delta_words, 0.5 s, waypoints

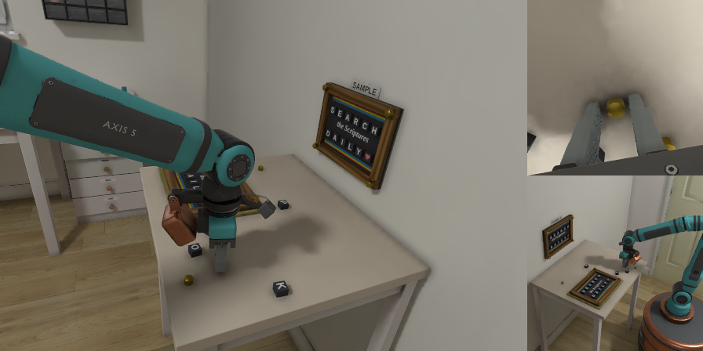R -47 448 501, 0 100 0, 15 0 -99, 28. Camera 1246, 4 45 89, 100 -9 0

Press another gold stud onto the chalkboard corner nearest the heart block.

R down 2 tipaway 0 close 28
